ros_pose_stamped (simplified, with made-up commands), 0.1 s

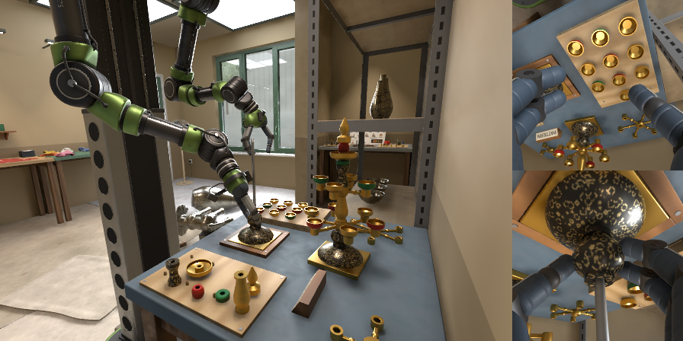R 397 2 68, 27 33 -91, -76 65 1, 36, tips 0 -27 144, 12 26 146, -12 25 146. L 293 224 233, 18 -10 -98, 50 87 0, 54, tips 0 36 145, 12 -35 147, -12 -35 147. Base. Camera 748 -556 333, -51 84 -19, 86 51 -3
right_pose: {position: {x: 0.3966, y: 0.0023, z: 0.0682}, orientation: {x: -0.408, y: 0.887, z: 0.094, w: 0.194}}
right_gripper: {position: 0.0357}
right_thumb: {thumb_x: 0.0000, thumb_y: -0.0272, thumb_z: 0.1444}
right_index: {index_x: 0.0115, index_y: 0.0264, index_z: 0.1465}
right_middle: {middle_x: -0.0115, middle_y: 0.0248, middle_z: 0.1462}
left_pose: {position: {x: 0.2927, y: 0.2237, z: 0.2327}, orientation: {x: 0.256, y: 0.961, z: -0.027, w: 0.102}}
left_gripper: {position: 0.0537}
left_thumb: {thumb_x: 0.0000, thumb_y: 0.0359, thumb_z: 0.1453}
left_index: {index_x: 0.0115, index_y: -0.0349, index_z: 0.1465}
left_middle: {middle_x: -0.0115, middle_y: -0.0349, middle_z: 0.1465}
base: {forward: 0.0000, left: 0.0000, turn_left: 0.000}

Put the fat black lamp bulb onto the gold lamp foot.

right_pose: {position: {x: 0.3963, y: 0.0023, z: 0.0692}, orientation: {x: -0.408, y: 0.887, z: 0.095, w: 0.193}}
right_gripper: {position: 0.0373}
right_thumb: {thumb_x: 0.0000, thumb_y: -0.0287, thumb_z: 0.1444}
right_index: {index_x: 0.0115, index_y: 0.0284, index_z: 0.1465}
right_middle: {middle_x: -0.0115, middle_y: 0.0269, middle_z: 0.1462}
left_pose: {position: {x: 0.3480, y: 0.2209, z: 0.2237}, orientation: {x: 0.239, y: 0.963, z: -0.039, w: 0.120}}
left_gripper: {position: 0.0337}
left_thumb: {thumb_x: 0.0000, thumb_y: 0.0257, thumb_z: 0.1437}
left_index: {index_x: 0.0115, index_y: -0.0268, index_z: 0.1455}
left_middle: {middle_x: -0.0115, middle_y: -0.0268, middle_z: 0.1455}
base: {forward: -0.0001, left: -0.0001, turn_left: 0.000}
